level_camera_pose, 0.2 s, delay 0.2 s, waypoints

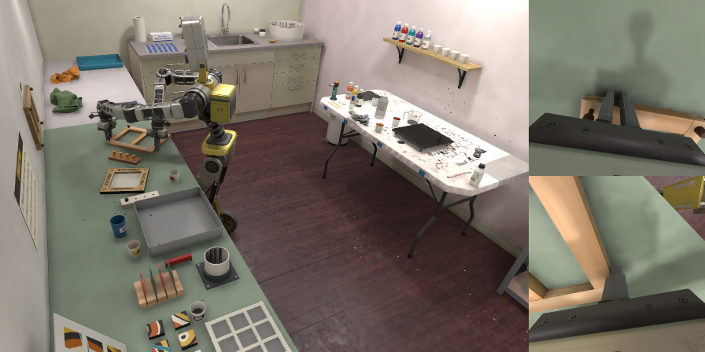R -550 1081 1819, -6 98 -20, 96 0 -29, 0. L -854 1080 1910, -5 100 1, 29 0 96, 12. Base. Camera 1097, 3 56 83, 100 -6 0
R362770705494598480596500471000 L287770728495600501529500596012 B500500500

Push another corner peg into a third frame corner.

R360770706487598483595507468000 L288771727500600499530501595012
